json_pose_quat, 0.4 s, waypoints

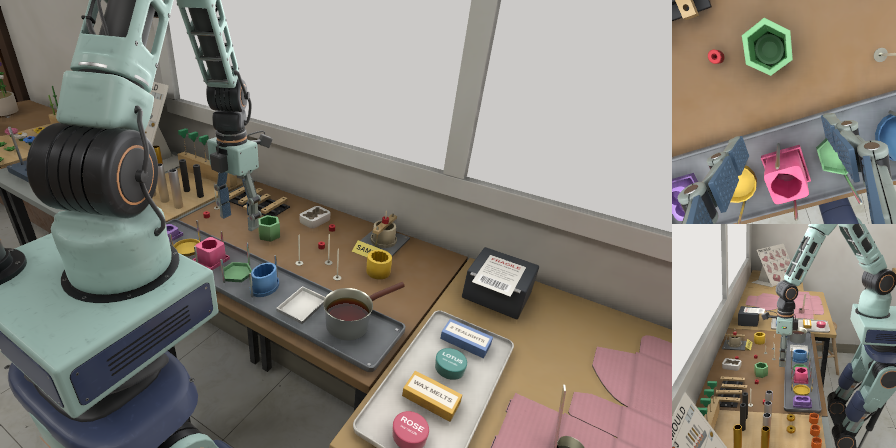R 410 170 97, -1 -1 -100, -4 -100 1, 80. Base. Camera -229 -519 634, 72 47 -52, 56 -83 3
{"arm": {"position": [0.410, 0.170, 0.097], "rotation": [0.004, 1.000, -0.019, -0.003], "gripper": 0.080}, "base": [0.000, 0.000, 0.000]}

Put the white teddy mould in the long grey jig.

{"arm": {"position": [0.566, 0.129, 0.075], "rotation": [0.004, 0.998, -0.055, 0.001]}}
